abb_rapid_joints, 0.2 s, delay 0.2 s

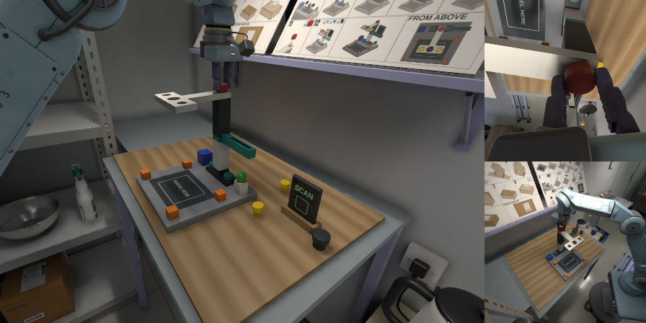R joints 25 35 19 56 -47 110 -116, 619 -163 296, -1 0 -100, 94 -33 0, 29. Torso joints 466. Camera 43 -358 392, 87 19 -44, 24 -97 5
MoveAbsJ [25.4,34.9,19.0,56.4,-46.6,110.1,-115.8], vmax, fine, tool0;
g_MoveTo 29.5;
Set_torso [466.1];

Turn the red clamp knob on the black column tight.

MoveAbsJ [19.3,35.7,9.3,53.9,-41.8,110.9,-69.4], vmax, fine, tool0;
g_MoveTo 27.4;
